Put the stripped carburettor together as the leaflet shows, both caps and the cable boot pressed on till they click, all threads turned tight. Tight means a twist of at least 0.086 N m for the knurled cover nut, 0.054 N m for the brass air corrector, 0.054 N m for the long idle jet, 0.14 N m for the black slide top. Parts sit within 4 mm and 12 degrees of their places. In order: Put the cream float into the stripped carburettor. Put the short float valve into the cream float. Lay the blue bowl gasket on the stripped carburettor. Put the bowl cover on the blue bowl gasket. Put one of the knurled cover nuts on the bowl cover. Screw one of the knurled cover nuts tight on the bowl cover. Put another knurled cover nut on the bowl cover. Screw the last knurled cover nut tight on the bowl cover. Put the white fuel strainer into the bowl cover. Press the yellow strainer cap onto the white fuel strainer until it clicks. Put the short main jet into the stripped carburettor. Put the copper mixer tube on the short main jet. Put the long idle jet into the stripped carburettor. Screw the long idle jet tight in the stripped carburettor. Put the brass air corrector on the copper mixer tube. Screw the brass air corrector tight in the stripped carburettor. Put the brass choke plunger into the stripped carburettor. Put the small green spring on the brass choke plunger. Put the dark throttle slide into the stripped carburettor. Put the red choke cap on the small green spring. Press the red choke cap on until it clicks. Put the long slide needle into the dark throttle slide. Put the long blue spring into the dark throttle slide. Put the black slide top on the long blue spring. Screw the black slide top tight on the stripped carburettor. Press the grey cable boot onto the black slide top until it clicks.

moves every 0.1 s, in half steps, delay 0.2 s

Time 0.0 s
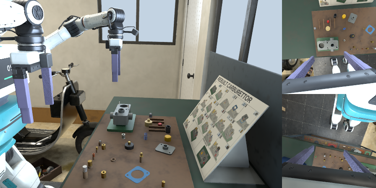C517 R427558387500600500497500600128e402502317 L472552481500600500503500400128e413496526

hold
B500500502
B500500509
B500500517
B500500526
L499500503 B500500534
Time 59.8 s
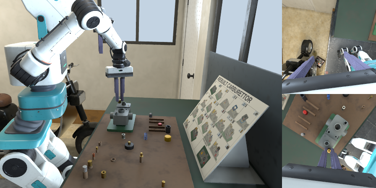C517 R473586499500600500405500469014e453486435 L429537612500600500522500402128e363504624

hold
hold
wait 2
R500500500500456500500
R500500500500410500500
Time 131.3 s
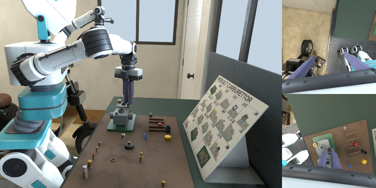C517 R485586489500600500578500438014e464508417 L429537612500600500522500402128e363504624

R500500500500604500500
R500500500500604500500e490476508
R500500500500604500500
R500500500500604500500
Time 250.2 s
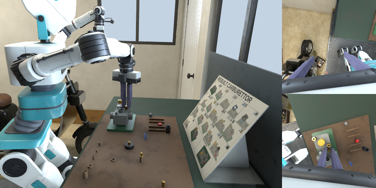C517 R483588482500600500597500475017e464514410 L429537612500600500522500402128e363504624

R500500500500438500500
R500502500500478500500
hold
R500500500500500500483
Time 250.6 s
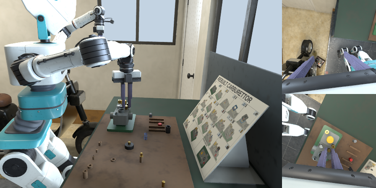C517 R483588483500600500594500533017e464516410 L429537612500600500522500402128e363504624

hold
hold
hold
R500500500500508500500
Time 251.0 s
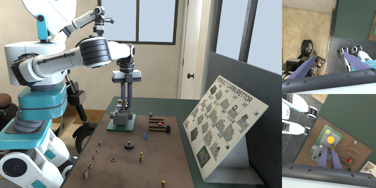C517 R483588483500600500594500534013e464516410 L429537612500600500522500402128e363504624

R500500500500548500500
R500500500500588500500e495482504
R500500500500604500500
R500500500500608500500
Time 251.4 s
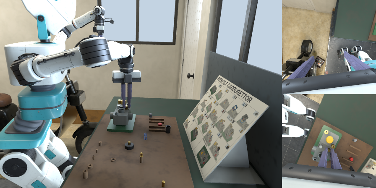C517 R483588483500600500600500509013e464514410 L429537612500600500522500402128e363504624

R500500500500608500500
R500500500500600500510
R500500500500562500505
hold
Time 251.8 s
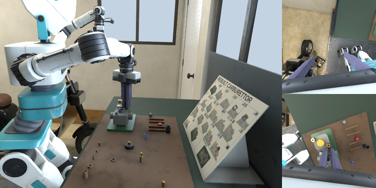C517 R483588483500600500574500433013e463512410 L429537612500600500522500402128e363504624

R500500500500502500500
hold
hold
hold
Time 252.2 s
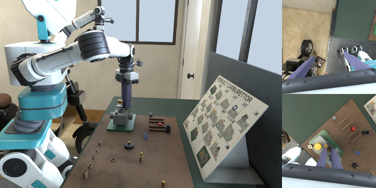C517 R483588483500600500561500421018e463512410 L429537612500600500522500402128e363504624

hold
R500500500500454500500e500500500
R500500500500408500500
R500500500500394500500
R500500500500392500500
R500500500500392500500e504512499
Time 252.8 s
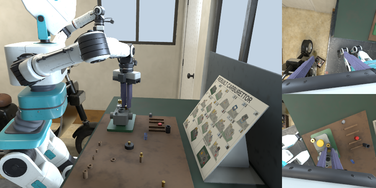C517 R483588483500600500594500465018e464513410 L429537612500600500522500402128e363504624

R500500500500400500500
R500500500500438500500
R500500500500478500500
hold
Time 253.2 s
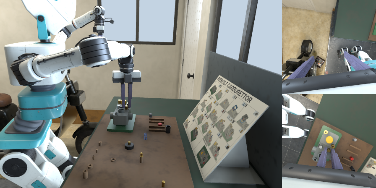C517 R483588483500600500595500532018e464516410 L429537612500600500522500402128e363504624

R500500500500502500483
hold
hold
hold
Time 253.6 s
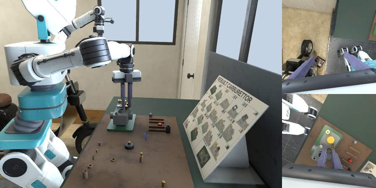C517 R483588483500600500594500533018e464516410 L429537612500600500522500402128e363504624

hold
hold
R500500500500506500500
R500500500500546500500
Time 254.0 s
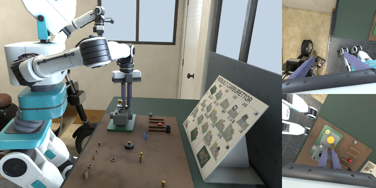C517 R483588483500600500594500533013e464516410 L429537612500600500522500402128e363504624

R500500500500588500500e495482504
R500500500500604500500
R500500500500608500500
R500500500500608500500
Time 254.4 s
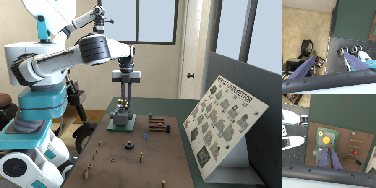C517 R483588483500600500598500478013e464513410 L429537612500600500522500402128e363504624

R500500500500600500510
R500500500500562500504
hold
hold
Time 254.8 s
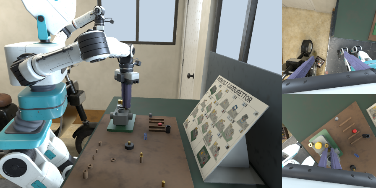C517 R483588483500600500562500422013e463512410 L429537612500600500522500402128e363504624

R500500500500500500500
hold
R500500500500492500500
R500500500500454500500e500500500
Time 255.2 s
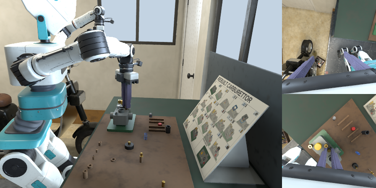C517 R483588483500600500561500421017e463511411 L429537612500600500522500402128e363504624

R500500500500412500500
R500500500500394500500
R500500500500392500500
R500500500500392500500e504512499
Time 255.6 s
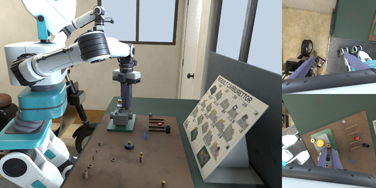C517 R483588483500600500594500466017e464513410 L429537612500600500522500402128e363504624

R500500500498400501500
R500500500498438501500
R500500500500480500500
hold
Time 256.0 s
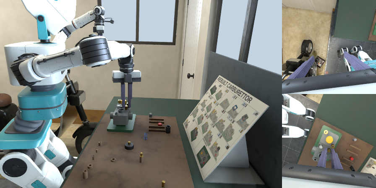C517 R483588483500600500595500532017e464516410 L429537612500600500522500402128e363504624

R500500500500500500483
hold
hold
hold
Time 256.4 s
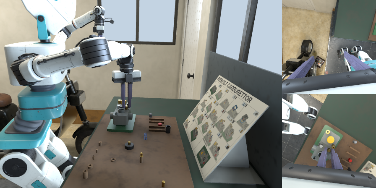C517 R483588483500600500594500534014e464516410 L429537612500600500522500402128e363504624

R500500500500508500500
R500500500500546500500
R500500500500588500500
R500500500500606500500e494482502
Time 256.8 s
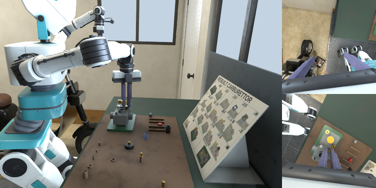C517 R483588482500600500598500519013e464516410 L429537612500600500522500402128e363504624

R500500500500608500500
R500500500500608500500
R500500500500600500510
R500500500500562500505
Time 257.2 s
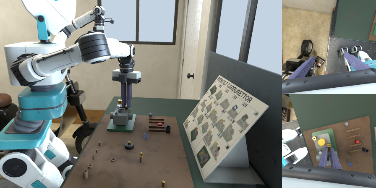C517 R483588483500600500580500440013e463512410 L429537612500600500522500402128e363504624

hold
hold
R500500500500500500500
hold
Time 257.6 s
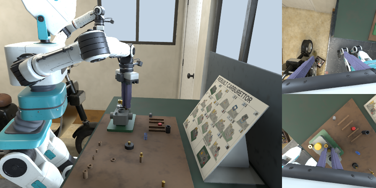C517 R483588483500600500561500421018e463512411 L429537612500600500522500402128e363504624

R500500500500492500500
R500500500500454500500e500500500
R500500500500412500500
R500500500500394500500
R500500500500392500500
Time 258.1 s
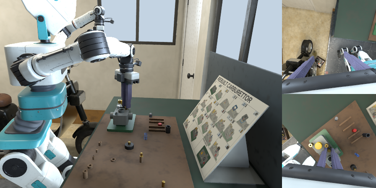C517 R483588483500600500579500438018e463512411 L429537612500600500522500402128e363504624

R500500500500392500500e503510497
R500500500500400500500
R500500500500438500500
hold
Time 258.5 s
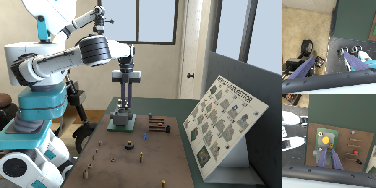C517 R483588483500600500599500516018e464516410 L429537612500600500522500402128e363504624

R500500500500498500500
R500500500500500500482
hold
hold
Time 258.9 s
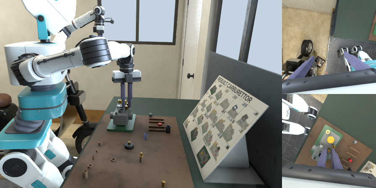C517 R483588482500600500594500534018e464516410 L429537612500600500522500402128e363504624

hold
R500500500500508500500
R500500500500546500500
R500500500500588500500
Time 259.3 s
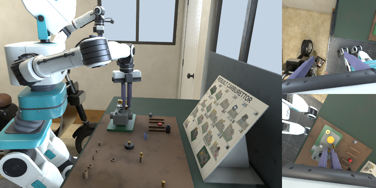C517 R483588482500600500595500531013e464516410 L429537612500600500522500402128e363504624

R500500500500604500500e494482502
R500500500500608500500
R500500500500608500500
R500500500500600500510
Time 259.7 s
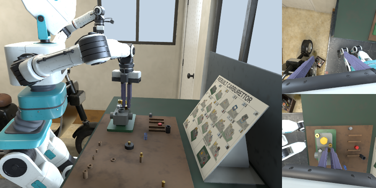C517 R483588482500600500591500459013e463513410 L429537612500600500522500402128e363504624

R500500500500562500504
R500500500500522500500
hold
hold
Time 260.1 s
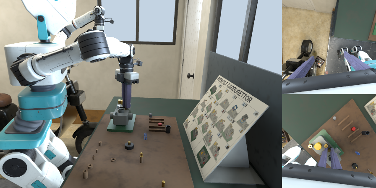C517 R483588482500600500561500421017e463512411 L429537612500600500522500402128e363504624

hold
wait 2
R500500500500452500500e500500500
R500500500500406500500
R500500500500394500500
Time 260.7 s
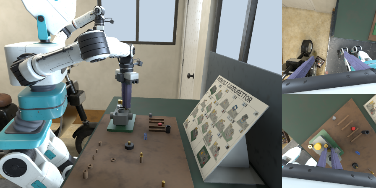C517 R483588482500600500572500431017e463512411 L429537612500600500522500402128e363504624

R500500500500392500500
R500500500500392500500e504512499
R500502500500400500500
R500500500500438500500
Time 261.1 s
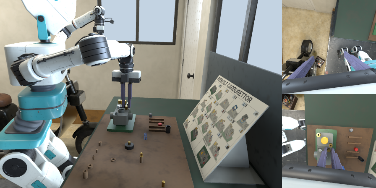C517 R483588482500600500600500506017e464515410 L429537612500600500522500402128e363504624

hold
R500500500500498500500
R500500500500500500483
hold
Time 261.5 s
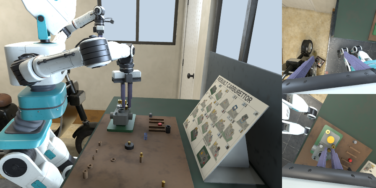C517 R483588482500600500594500533017e464516410 L429537612500600500522500402128e363504624

hold
hold
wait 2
R500500500500508500500
R500500500500546500500
